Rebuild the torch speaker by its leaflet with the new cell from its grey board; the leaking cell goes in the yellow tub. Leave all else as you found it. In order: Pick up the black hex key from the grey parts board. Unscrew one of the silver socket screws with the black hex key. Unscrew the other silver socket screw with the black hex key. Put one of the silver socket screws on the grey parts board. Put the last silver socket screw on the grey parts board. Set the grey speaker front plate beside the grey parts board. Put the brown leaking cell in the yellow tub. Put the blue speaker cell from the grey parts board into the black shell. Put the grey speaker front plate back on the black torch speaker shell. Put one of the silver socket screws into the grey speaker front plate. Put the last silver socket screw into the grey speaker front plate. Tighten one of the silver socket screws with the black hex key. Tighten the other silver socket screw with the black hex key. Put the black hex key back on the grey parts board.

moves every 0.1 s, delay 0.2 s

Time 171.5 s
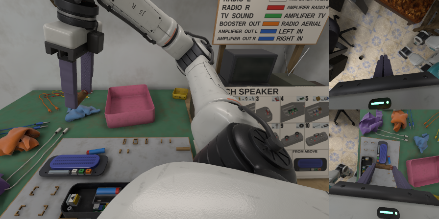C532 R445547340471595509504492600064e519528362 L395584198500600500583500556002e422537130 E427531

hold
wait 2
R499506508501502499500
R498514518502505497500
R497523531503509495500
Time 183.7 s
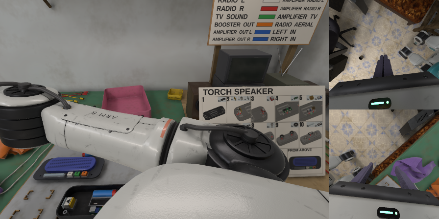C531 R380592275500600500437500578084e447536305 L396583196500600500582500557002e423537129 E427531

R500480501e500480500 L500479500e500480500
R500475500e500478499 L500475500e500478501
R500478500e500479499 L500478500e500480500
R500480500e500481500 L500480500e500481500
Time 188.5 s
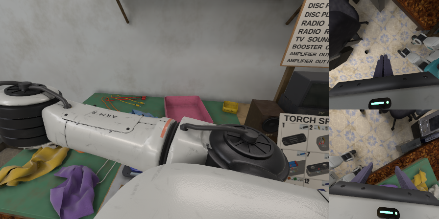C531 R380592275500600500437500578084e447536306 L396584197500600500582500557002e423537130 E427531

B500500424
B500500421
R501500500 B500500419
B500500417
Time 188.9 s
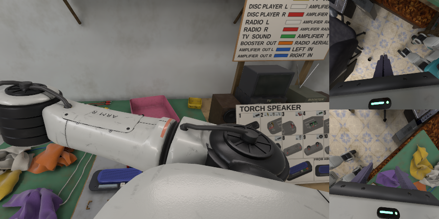C531 R380592275500600500437500578084e448536306 L396584197500600500582500557002e423537130 E427531

L500500501 B499500417
B499500418
B500500419
B500500420
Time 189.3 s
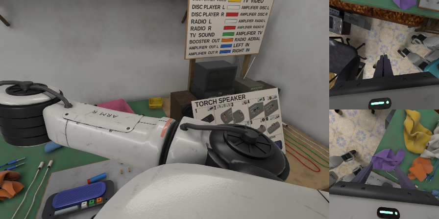C531 R380592275500600500437500578084e448536306 L396584197500600500582500557002e423537130 E427531

B500500423
B500500427
B500500431
L500500499 B500500436
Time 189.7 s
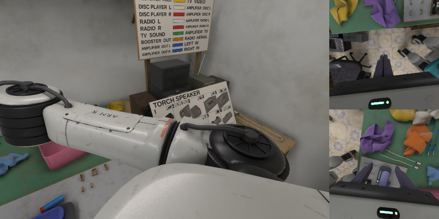C531 R380592275500600500437500578084e448536306 L396584197500600500582500557002e423537130 E427531

B500500441
B500500447
B500500453
B500500460
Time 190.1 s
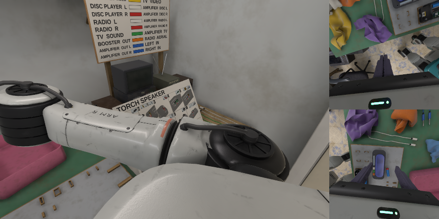C531 R380592275500600500437500578084e448536306 L396584197500600500582500557002e423537130 E427531

R500500499 L500500499 B500500468
B500500476
B500500483
R499500499 L500500499 B500500491
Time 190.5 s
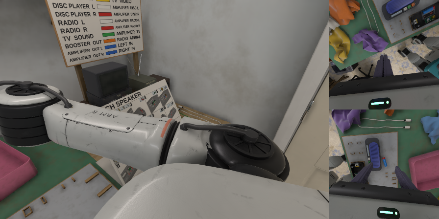C531 R380592275500600500437500578084e447536306 L396584197500600500582500557002e423537130 E427531

hold
hold
hold
hold
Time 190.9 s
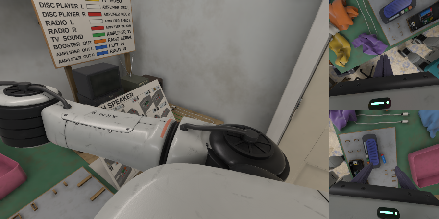C531 R380592275500600500437500578084e447536306 L396584196500600500582500557002e423537129 E427531

E502501
E517508
E546520
E580535
E610548
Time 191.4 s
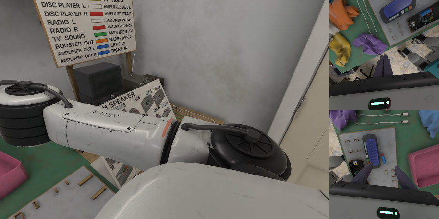C532 R380592277500600500439500579084e449535306 L395584198500600500583500555002e421536131 E428531

E629557
E633558
E621553
E595541
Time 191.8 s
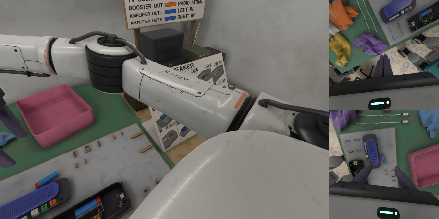C542 R409588322500600500475500597084e484532322 L391580244500600500598500518002e388533172 E451542

E560526
hold
hold
hold
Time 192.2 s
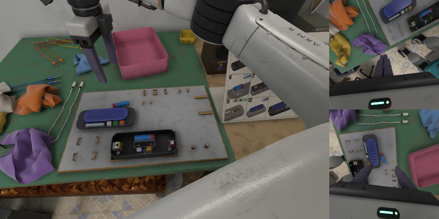C554 R458585355500600500520500598084e525528322 L408576293500600500596500473002e374529230 E477553

hold
hold
hold
R500505500500505500495
R501512500500512500500
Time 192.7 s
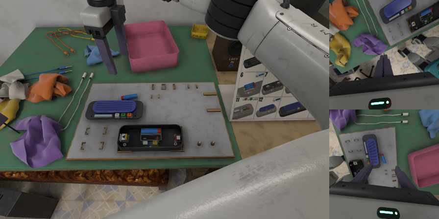C555 R463585357500600500524500597084e529528322 L411576297500600500595500469002e374529235 E479554

R502521500500520500500
R502526500500526500505
R502530499500529500500
R502530499500530500500
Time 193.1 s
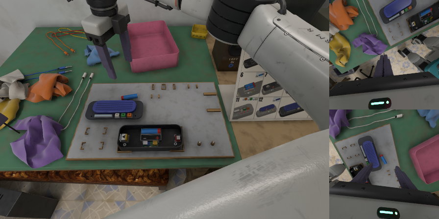C555 R464591357500600500545500589079e530531322 L411576297500600500595500469002e374529235 E479554

R502530499500530500500
R502530500500530500500
R502530500500530501500
R502528500501528500500
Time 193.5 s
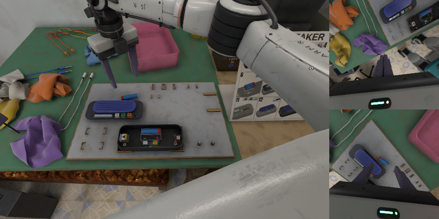C555 R465604357500600500580500560079e531537323 L411576297500600500595500469002e373529235 E479554

R502522500500522500500
R500515499500515500500
R501507500500508500500
R500502500
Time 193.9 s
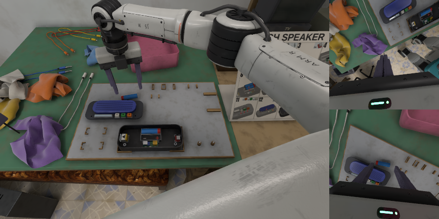C555 R465614357500600500596500529079e532544323 L411576297500600500595500469002e374529235 E479554

hold
hold
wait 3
R500500499
hold
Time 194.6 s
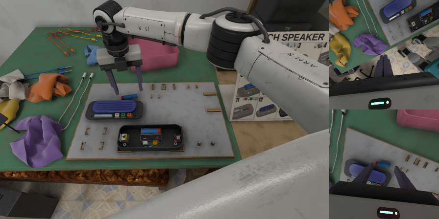C555 R466616357500600500597500523079e532545323 L411576297500600500595500469002e374529235 E479554

hold
hold
R500506500
R500512499
R499516499
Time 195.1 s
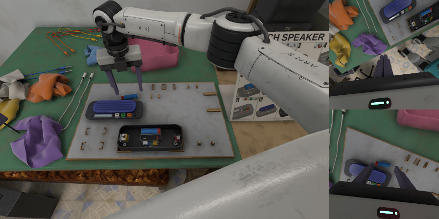C555 R466616356500600500597500523079e533545323 L411576297500600500595500469002e374529235 E479554

R499517500
R500513500
R500507500
R500502500
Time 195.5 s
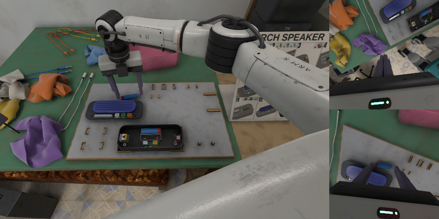C555 R465623356500600500597500523079e532548322 L411576297500600500595500469002e374529235 E479554

hold
R500500500501499500460
R500500500500499500460
R501499500500500500460
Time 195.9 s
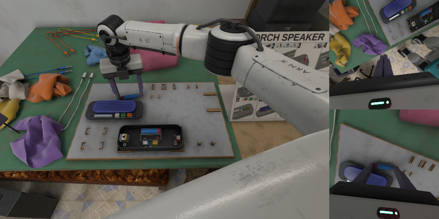C555 R465624356500600500597500523079e532549322 L411576297500600500595500469002e374529235 E479554

R500499500500500500460
R500500501500500500490
R500500500500500500490
R500500500500500500490
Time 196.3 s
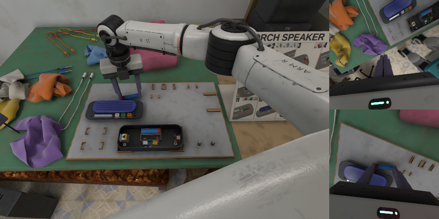C555 R466624356500600500597500524064e532549322 L411576297500600500595500469002e374529235 E479554

hold
hold
hold
hold
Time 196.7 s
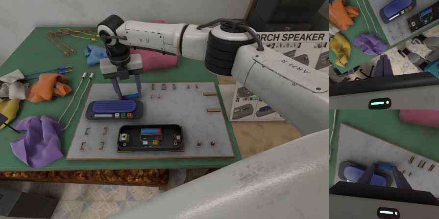C555 R466624356500600500597500523064e532549322 L411576297500600500595500469002e374529235 E479554

hold
R500489500500497500500
R500479499500492500500
R502476497500482500500
R504479492500472500500
R506485488500467500500
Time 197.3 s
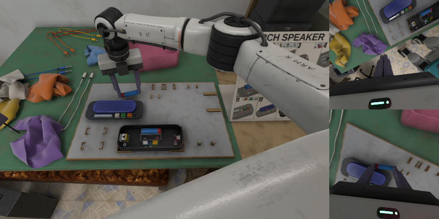C555 R466619356500600500595500532064e533546323 L411576297500600500595500469002e374529235 E479554

R508492484499466500500
R509497482499466500500
R510499481499467500500
R510500481499467499500
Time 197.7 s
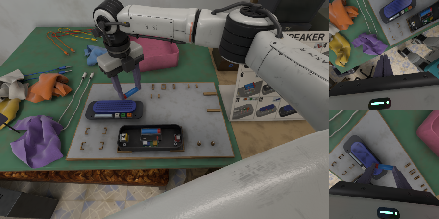C555 R468613350500600501568500573064e539543325 L411576297500600500595500469002e374529235 E479554

R510500481500467499500
R510500482500467500500
R509500482499466500500
R509500481499466499500
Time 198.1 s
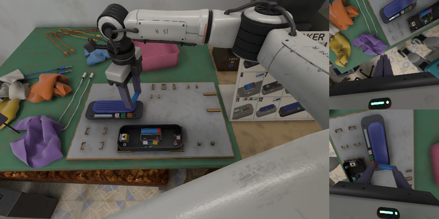C555 R472613343500600501530499595064e546543326 L411576297500600500595500469002e374529235 E479554

R510500481499467499500
R510500481499467500500
R510500481499467500500
R509500481500467500500
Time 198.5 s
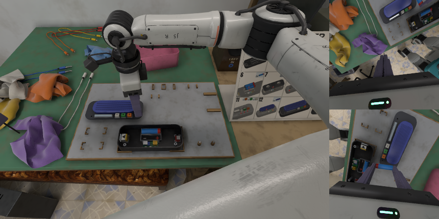C555 R477613334500600500473500596064e551543327 L411576297500600500595500469002e374529235 E479554

R509500482500466499500
R510500482500466499500
R510500481499467500500
R510500481499467500500
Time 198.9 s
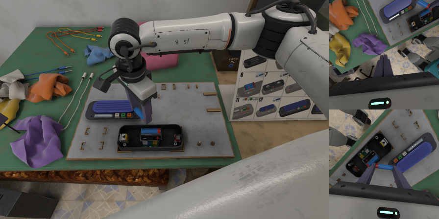C555 R481613326500600501429500570064e556542328 L411576297500600500595500469002e374529235 E479554

R510500481499467499500
R510501481500467499500
R510503480500468500500
R508510483500477500500
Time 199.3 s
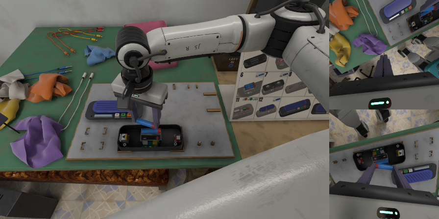C555 R486613318500600500404500527064e560542328 L411576297500600500595500469002e374529235 E479554

R506515488499488500500
R503511494
R501504499500499500500
hold
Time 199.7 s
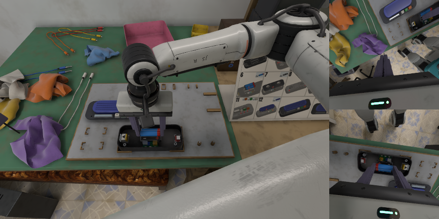C555 R489618311500600500400500498064e562544327 L411576297500600500595500469002e374529235 E479554

hold
hold
R500504500
R499509500
R499511500
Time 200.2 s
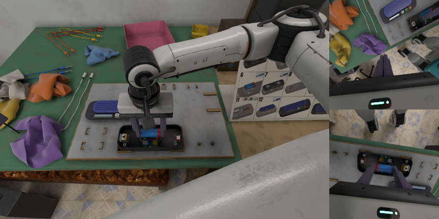C555 R489618311500600500400500498064e562544327 L411576297500600500595500469002e374529235 E479554

R499510500
R499507501
R500505501
hold
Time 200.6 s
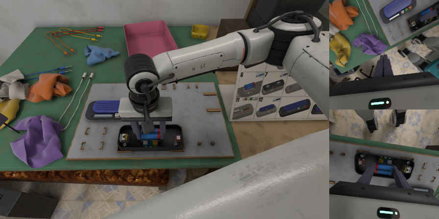C555 R489623311500600500400500498064e562547327 L411576297500600500595500469002e374529235 E479554

hold
hold
R500500500500500500514
hold
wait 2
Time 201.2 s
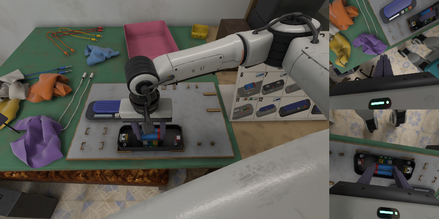C555 R489624312500600500400500498064e562547327 L411576297500600500595500469002e374529235 E479554

hold
hold
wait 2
R500489500
R498478501500502500500
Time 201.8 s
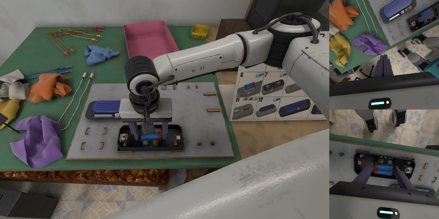C555 R489624312500600500400500498078e562547327 L411576297500600500595500469002e374529235 E479554

R490473507500512500500
R482474514500523500528
R477483518500530500500
R474494520500532500500
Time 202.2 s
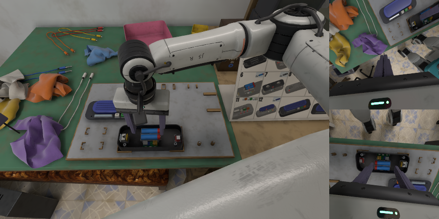C555 R486615314500600500401500510078e560544327 L411576297500600500595500469002e373529235 E479554

R473499521500533500500
R474500521500533500500
R474500521501533500500
R473501521501533501500
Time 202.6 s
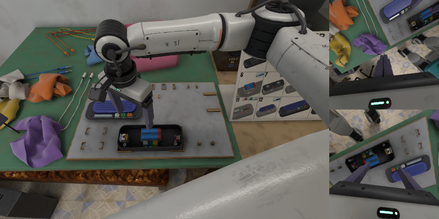C555 R475611322501600500417501556106e551542327 L411576297500600500595500469002e374529235 E479554

R473500521501533501500
R474501521501533501500
R474502521501533500500
R475506520501532500500
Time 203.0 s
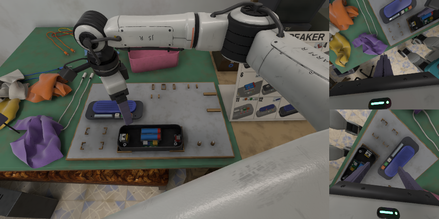C555 R463612331501600499455501589106e539543325 L411576297500600500595500469002e374529235 E479554

R481512515501524501500
R488516509501514501500
R495512505501506501500
hold
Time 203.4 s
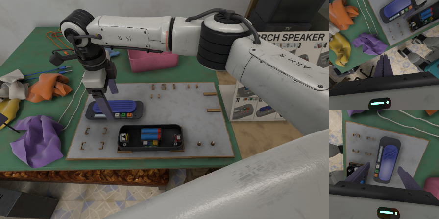C555 R454615338501600499495501600106e527544321 L411576297500600500595500469002e374529235 E479554

hold
hold
hold
R500504500
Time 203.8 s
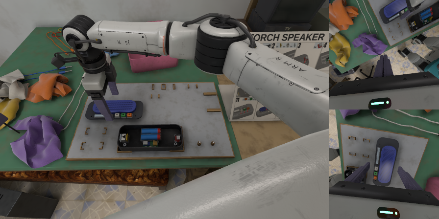C555 R453617339500600500497500600106e526545320 L411576297500600500595500469002e373529235 E479554

R500509501500501500500
R500514501
R500514501
R500510500
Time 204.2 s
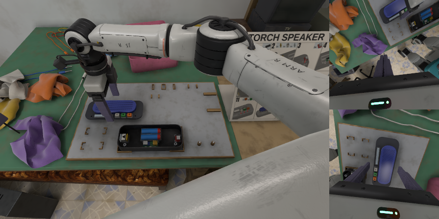C555 R453619339500600500498500600106e525546320 L411576297500600500595500469002e374529235 E479554

R500505500
hold
hold
R500500500500500500460
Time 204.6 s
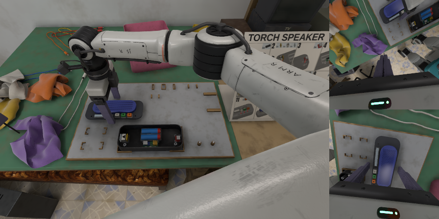C555 R453624339500600500498500600106e525548319 L411576297500600500595500469002e374529235 E479554

R500500500500500500460
R500500500500500500460
hold
R500500500500500500460
R500500500500500500490
R500500500500500500490
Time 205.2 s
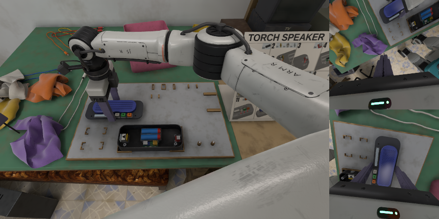C555 R453624339500600500498500600083e525548319 L411576297500600500595500469002e374529235 E479554

R500500500500500500490
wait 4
R500498500
R500494500
R500482500
R503473498
R515473488
R527479477
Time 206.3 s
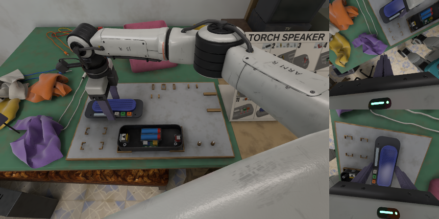C555 R453620339500600500498500600083e526547320 L411576297500600500595500469002e374529235 E479554

R536489471
R540496468
R541500466
R541501466
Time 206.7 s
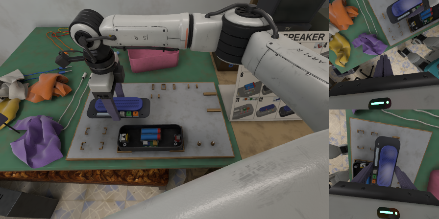C555 R463611331499600501498499600083e539543325 L411576297500600500595500469002e373529235 E479554

R540502467499499499500
R538504469
R527509478
R514514488
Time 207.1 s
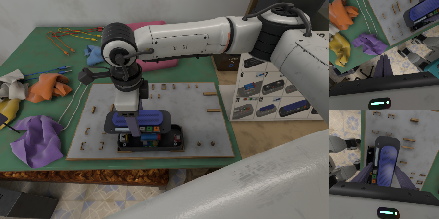C555 R481612317499600501498499600083e556544327 L411576297500600500595500469002e373529235 E479554

R505511495
hold
hold
hold
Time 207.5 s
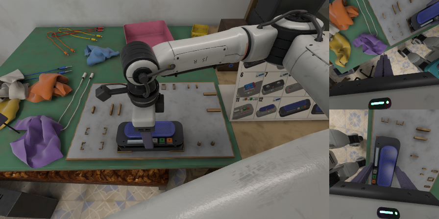C555 R488616311500600500497500600083e562546327 L411576297500600500595500469002e374529235 E479554

hold
R500503500
R500506500
R500506500
R500505500e499499500
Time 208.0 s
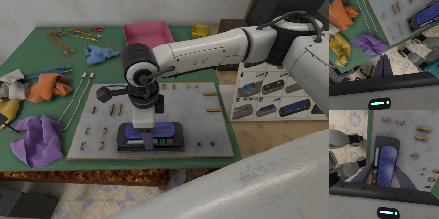C555 R489617311500600500497500600083e562547327 L411576297500600500595500469002e374529235 E479554

R500503500
R500503500
hold
hold
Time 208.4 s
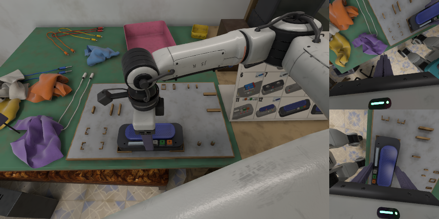C554 R488619311500600501497499600083e562547327 L411576297500600500595500469002e374529235 E479554

hold
R501501500
hold
hold
R500501500500500500514
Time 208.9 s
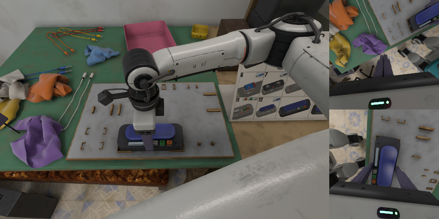C555 R489619311500600500497500600083e562547327 L411576297500600500595500469002e374529235 E479554

R500501500500500500513
hold
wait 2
R500500500
hold
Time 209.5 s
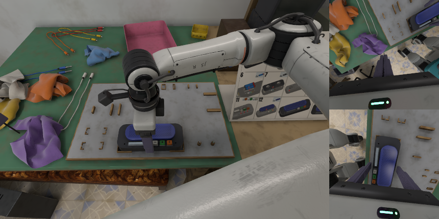C555 R489620311500600500497500600096e562547327 L411576297500600500595500469002e374529235 E479554

hold
R504491499500499500500
R511482498500497500460
R528484496500492500460
R545492494500487500460
R553497494500485500500
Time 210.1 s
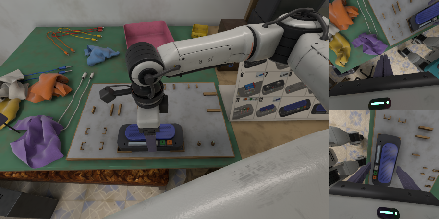C555 R492615310500600500494500600096e564545327 L411576297500600500595500469002e374529235 E479554

R555500493500484499460
R554503492499484499460
R550507493499485499460
R534515495499490499473
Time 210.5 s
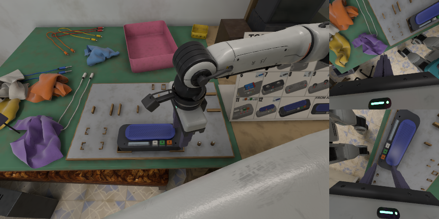C555 R515614307499600501471499596052e586543322 L411576297500600500595500469002e373529235 E479554

R516520498500495499500
R505514500
hold
hold
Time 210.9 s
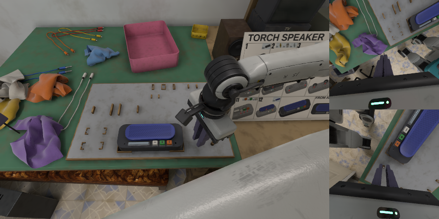C555 R527620306499600500459500591014e602544314 L411576297500600500595500469002e373529235 E479554

hold
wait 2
R500504500
R500509500
R500509500
